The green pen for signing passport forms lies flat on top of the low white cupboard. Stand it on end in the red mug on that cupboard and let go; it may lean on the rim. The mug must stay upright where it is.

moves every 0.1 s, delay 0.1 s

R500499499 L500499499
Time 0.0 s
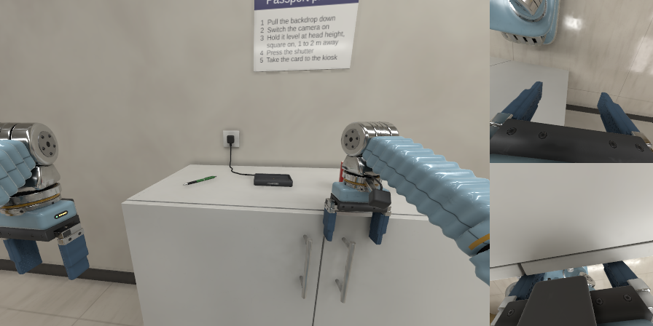C513 R561564335500600500599500489094e565545266 L409565315500600500401500512094e441542251

R500497499 L500496499
R500491499e500492500 L500491499e500492500
R500483499e500483500 L500483499e500483500
R500475499e500477501 L500476499e500477500
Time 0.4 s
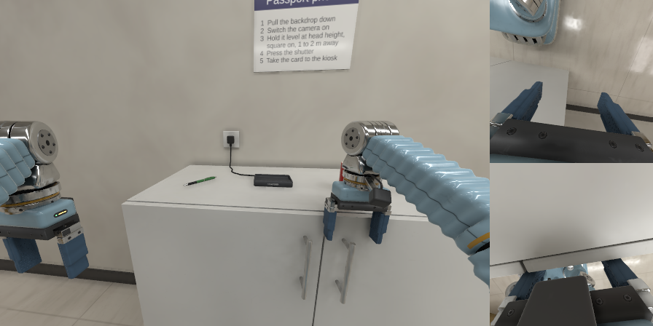C513 R561564335500600500599500489094e565546266 L409565315500600499401500511094e441543251

R500471499e498478504 L500471499e498477502
R500471500e497478504 L500471500e497478502
R500475499e499478501 L500475499e499478501
R500476499e500478500 L501476499e500478500
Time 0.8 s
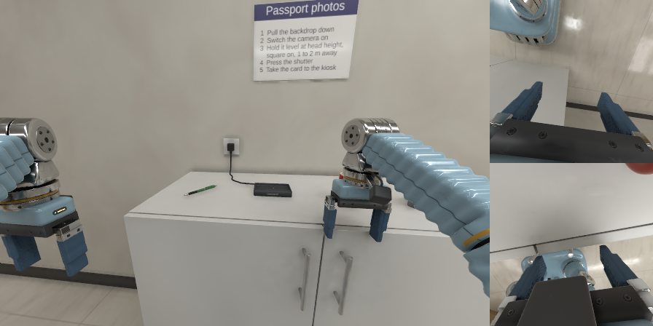C513 R561563335500600500599500489094e564546267 L409563315500600500401500511094e441543252

R501477499e501478500 L501477499e501478500
R501477499e500478500 L500477499e500478500
R500478499e500478499 L500478499e500478500
R500478499e500478499 L500478499e500478499
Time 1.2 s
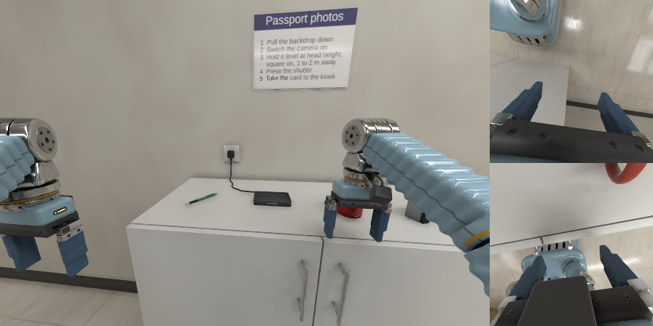C513 R561563335500600500599500489094e565546267 L409563315500600500401500511094e441543252

R500482499e502477497 L500482499e502477498
R501490499e503484497 L500490499e503485498
hold
hold
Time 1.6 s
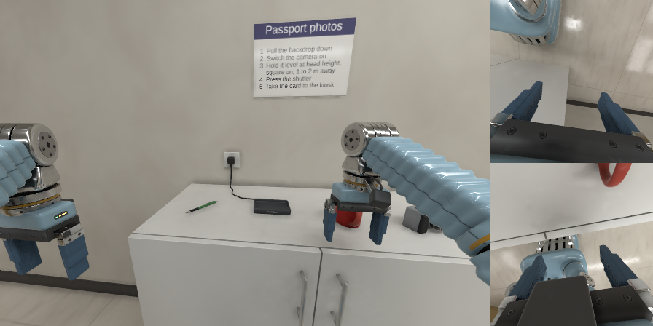C513 R561565335500600500599500489094e565545266 L409566315500600500401500512094e441542251

hold
hold
hold
R503498496 L506498510503501497500
R506498492 L513498522507503493492
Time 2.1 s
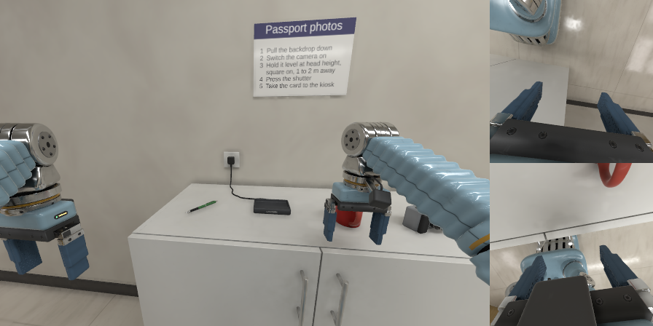C513 R561565335500600500599500489094e565545265 L409565315500600500401500511094e442542251

R513498486 L520497534510507490500
R519498481 L525497543513511489482
R525498476 L529496551515513488500
R526499474 L530496554516514489487
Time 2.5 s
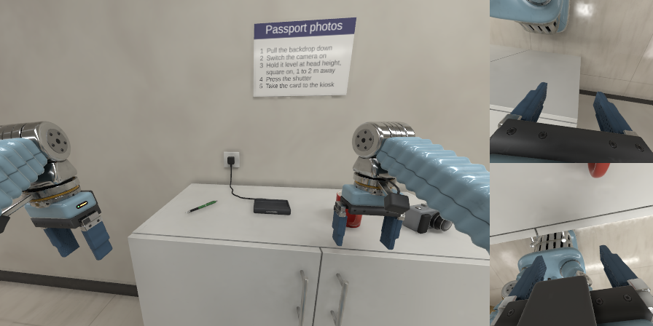C513 R566564330500600500599500489094e569545260 L417565328513599511403510521075e436542254

R527499472 L531496556516515490500
R526498473 L531496555516515492487
R522498477 L527496548514513493500
R518498482 L523497541513510495500
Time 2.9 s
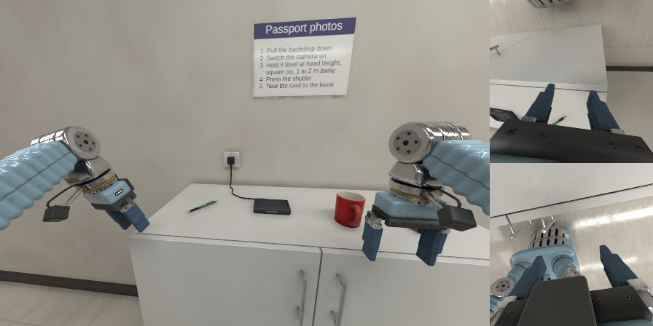C513 R576565319500600500599500489094e578546250 L429564350530592526411516543049e425545264

R514499485 L520497538512509496492
R512499488e502501490 L523498542513511497500
R509499491e499499492 L526500549515513498500
R505498495e498499496 L526502550515514499500e485519539
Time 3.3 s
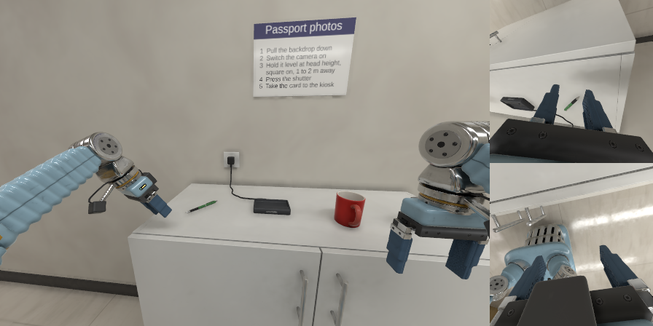C513 R582565313500600500599500489094e581547245 L438563367540585535420513558041e417550274

L525503546514513500500e489520539
L520505539511510500500
L517506530507506501500
L512507522
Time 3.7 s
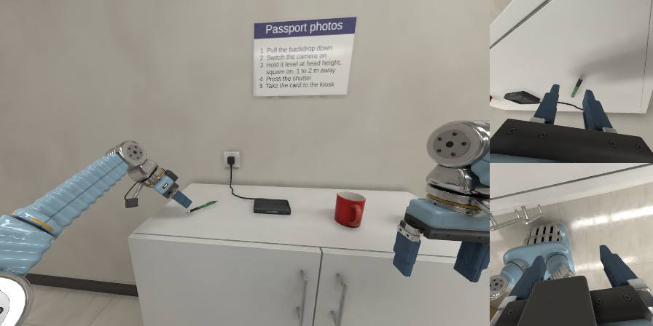C513 R584564312500600500599500489094e581547243 L448565385547578542431503572041e413557289

L508506514
L504503507
hold
hold
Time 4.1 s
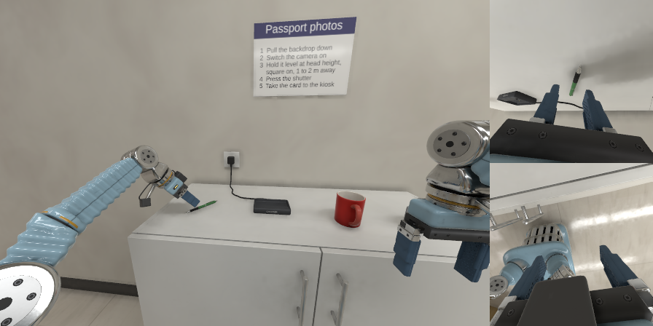C513 R584564312500600500599500489094e581547243 L451568391547577543433500574041e414560296

hold
hold
hold
L499497498
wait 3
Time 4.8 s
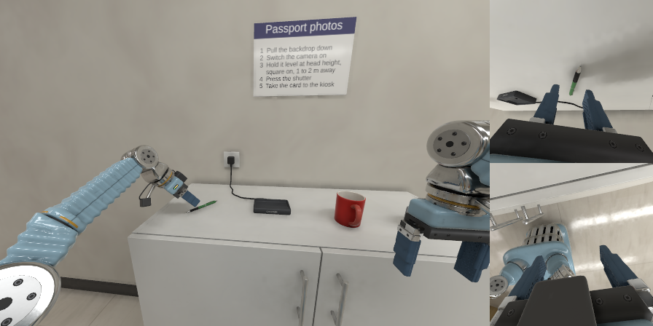C513 R584564312500600500599500489094e581547244 L451568391547577543433500574041e414560296

L500501501501500500497
L500504503501500500493
L500508503
L500511503500499500500
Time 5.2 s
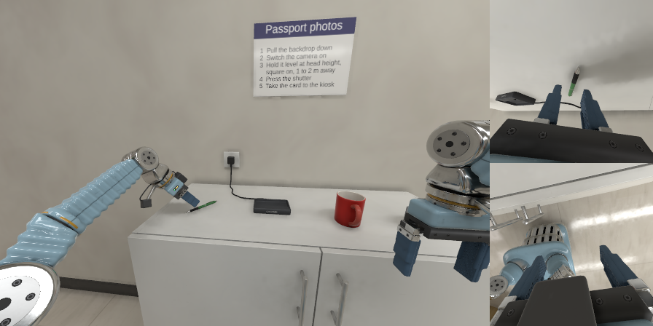C513 R584564312500600500599500489094e581547244 L451569392547576544433500574034e414560296

L500512502
L500510501
L500508500
L500505499500500500497
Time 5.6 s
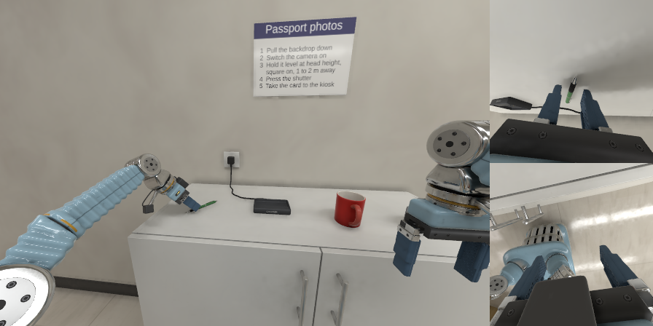C513 R584564312500600500599500489094e581547244 L451575394547577544432500573034e413560295

L500504499
L500501499
L500500499
R500499499
L500500499500500500469
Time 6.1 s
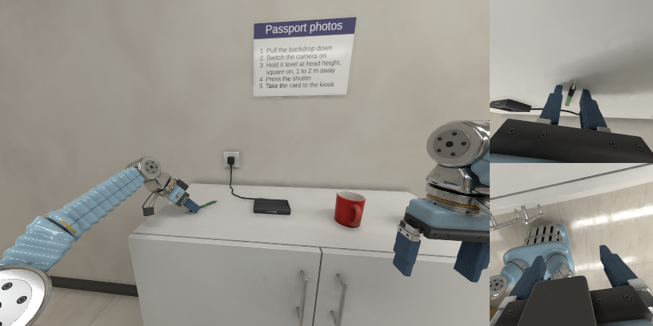C513 R584564312500600500599500489094e581547244 L451576394547576544432500573031e412560294

hold
hold
hold
hold
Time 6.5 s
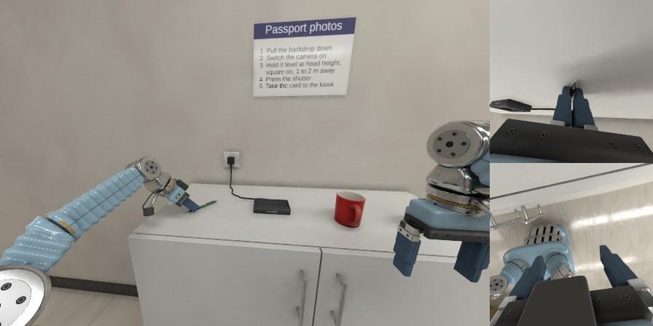C513 R584564312500600500599500489094e581547244 L451576393547576544432500573008e412560294

hold
L504493499503503501500
L508485498506507503500
L514479497510512505500
L517479496514516506500
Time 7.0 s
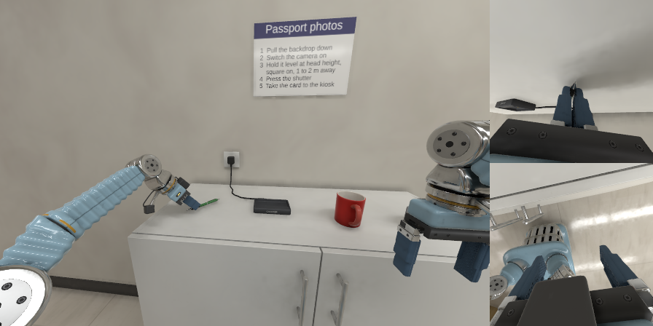C513 R584564312500600500599500489094e581547243 L453573393548575545437494577008e413560294

L521479496518519507500
L524479495519520508500
L528478494519519509500
L531478493520519509500
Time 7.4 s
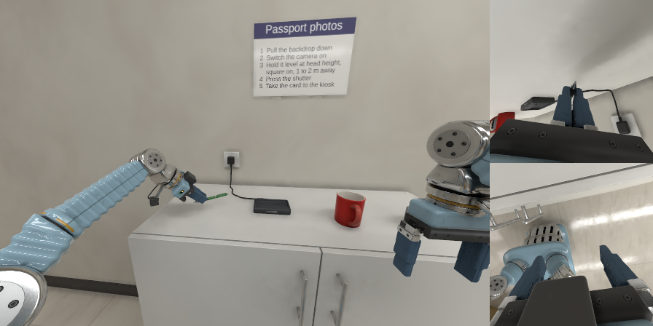C513 R584564312500600500599500489094e581547243 L462565392553569549461469587008e413559293

L534476493521519509500
L536476493521518510500
L539476492521518510500
L540476491521517510500
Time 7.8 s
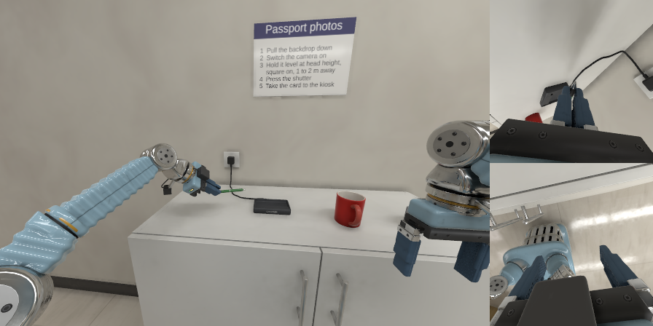C513 R584564312500600500599500489094e581547243 L476556389557562554490441580008e416557292

L542476491521517510500e508500508
L544476491522516511500
L546477491522516511500
L547476490523515511500
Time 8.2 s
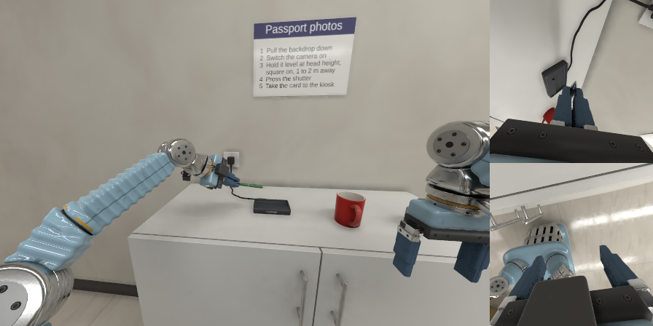C513 R584565312500600500599500489094e581547243 L494547386562554557517420558008e419557294

L547478490523514511500
L548478489523514511500
L548480489523513511500
L549481489524513512500
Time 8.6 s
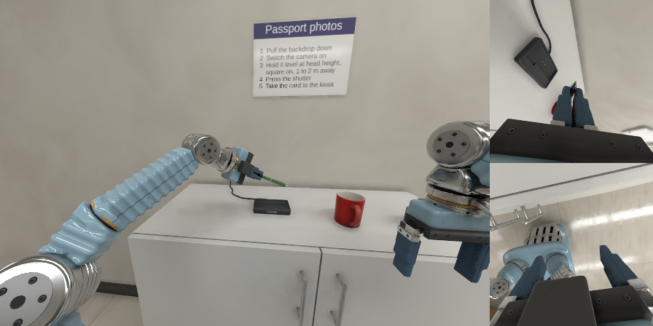C513 R584564312500600500599500489094e581547243 L513539382566546560540412525008e427556298

L547482490524512512500
L547483490524511512500
L547486490524510512500
L547487489524510512500
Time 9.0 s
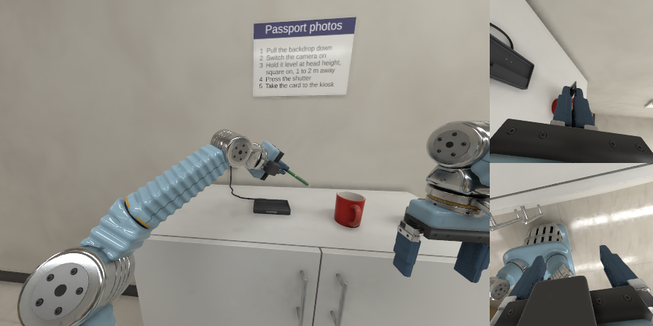C513 R584565312500600500599500489094e581547243 L533533378569537563556418487008e438556302

L545489489524509513500
L543491490524509512500e527505508
L540494491523508512500
L537496492521507511500
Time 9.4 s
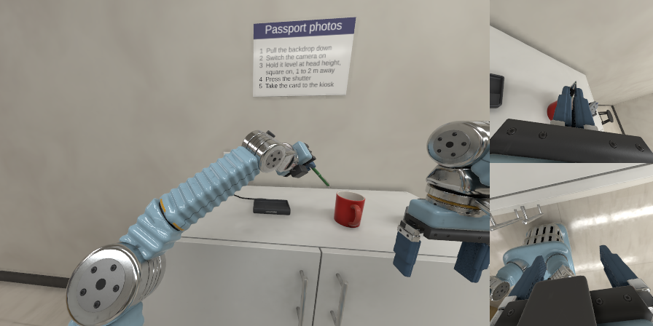C513 R583564312500600500599500489094e581547243 L551529374571529564565439455008e450556304

L534498491517505508500
L530500493512503505500
L523501494507501503500
L515501495
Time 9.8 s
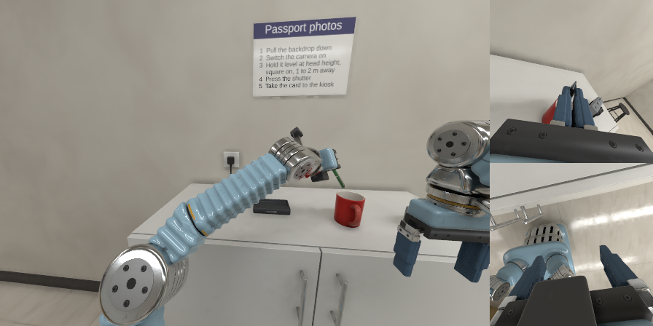C513 R583564312500600500599500489094e581547243 L565529371572522565568458440008e459558305

L507500497501500500500
L502499499
hold
hold
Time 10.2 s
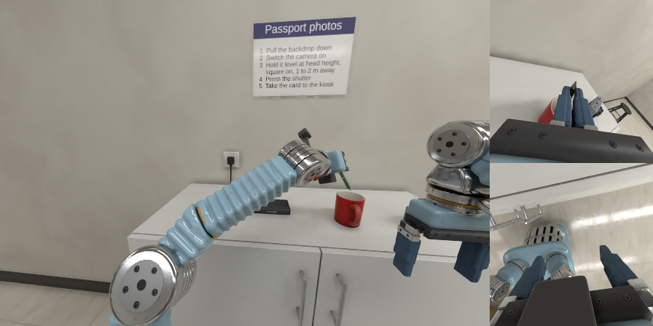C513 R583564312500600500599500489094e581547243 L568530371572522566568459439008e463558305

hold
hold
L498498499
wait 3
L501505500500500504500
L505513500499501508500
L510523500498501512500
L513528500498500514500
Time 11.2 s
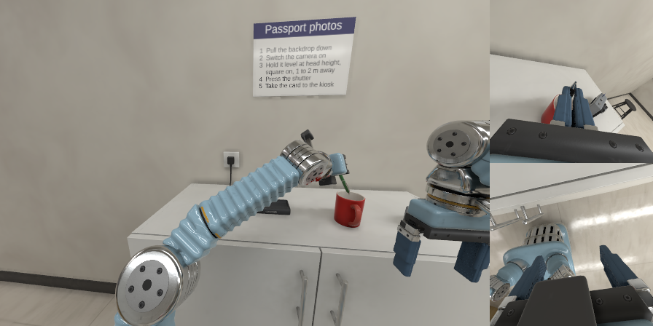C513 R583564312500600500599500489094e581547243 L570534371571528565570464439008e465559306

L513529501498499515500
L511527501498500514500
L509523500498500512500
L507519501499500509500
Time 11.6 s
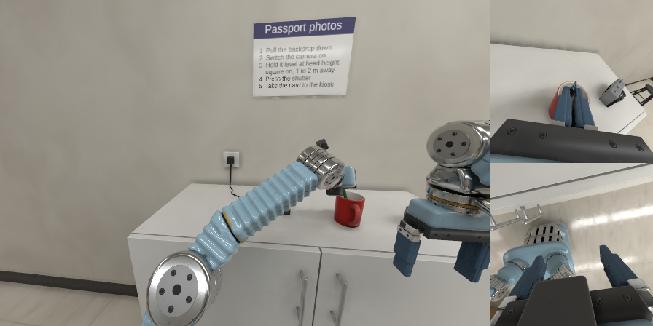C513 R583564312500600500599500489094e580547243 L575546371564543564576477439008e474562306

L505513500499500507500
L503509500
L501504499500500502500
hold
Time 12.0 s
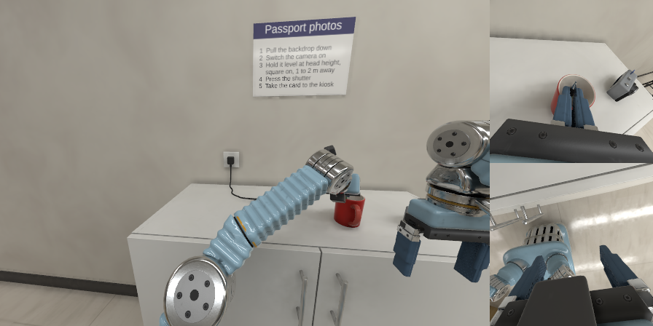C513 R583564312500600500599500489094e580547243 L577552372560549563578483440008e481564305

hold
L499499499500499500526
hold
hold
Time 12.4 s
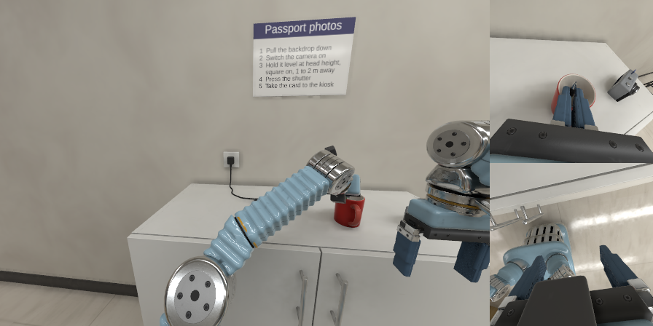C513 R583564312500600500599500489094e580547244 L578551372559549564578483440016e481564305

hold
L498496499
L495489495
L491480491500501500512
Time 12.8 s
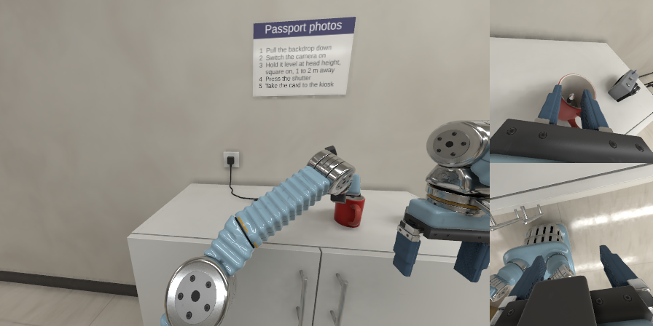C513 R583564312500600500599500489094e580547243 L577551372559549564578483440034e481564305

L484473483
L478471476500500500540
L473474471500499500540e473484493
L472480470500500500534
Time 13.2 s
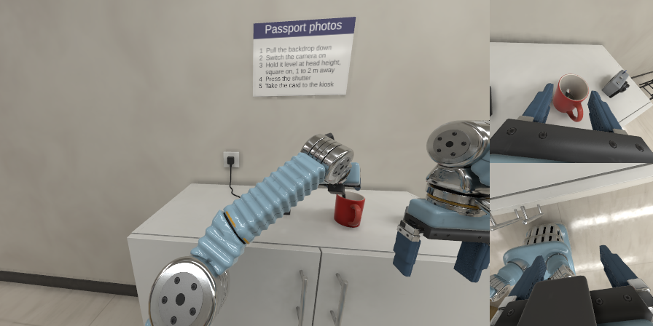C513 R583564312500600500599500489094e580547243 L571541365559549564578483440067e478560302

L474485473
L478491477
L484494482
L488497487
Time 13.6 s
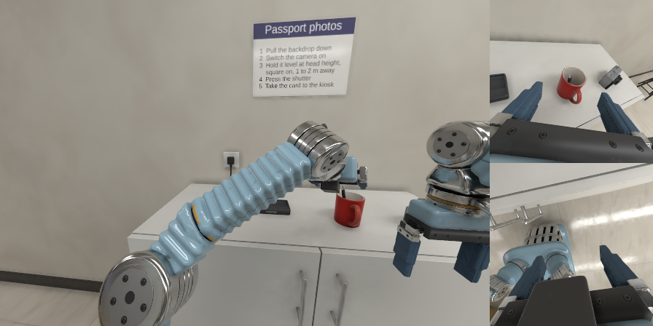C513 R583565312500600500599500489094e581547244 L561537355560549564578483440094e465555299

L493498493
hold
hold
hold
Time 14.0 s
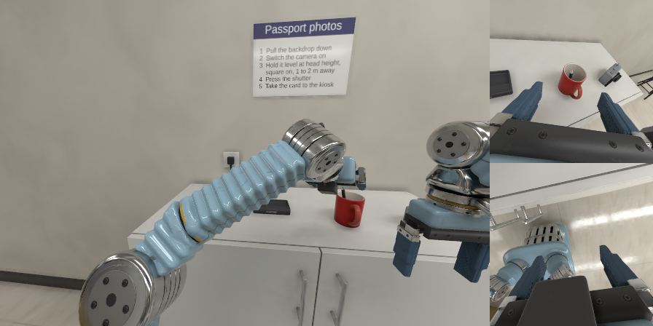C513 R583565312500600500599500489094e581547244 L559536352560549564578483440094e461553298

hold
hold
L499498499
hold
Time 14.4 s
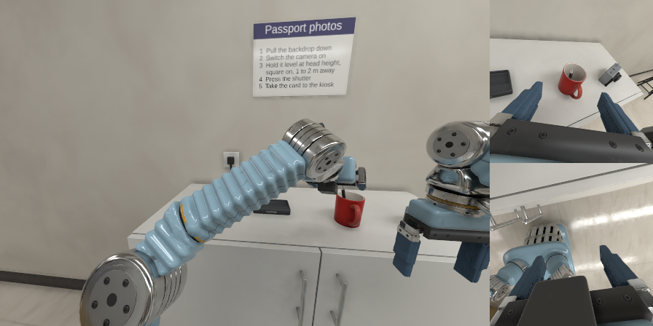C513 R583565312500600500599500489094e581547244 L559536352560549563578483440094e461553298

hold
hold
hold
hold
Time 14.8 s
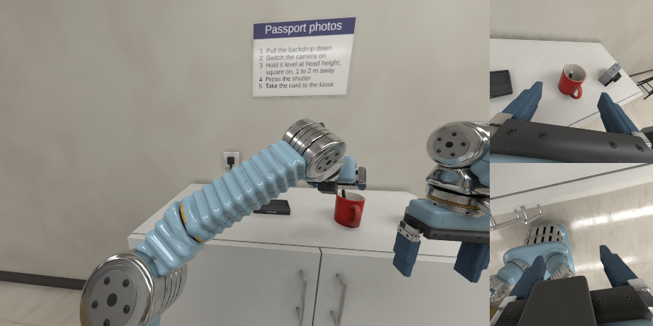C513 R583565312500600500599500489094e581547244 L559536352560549563578483440094e461553298

done
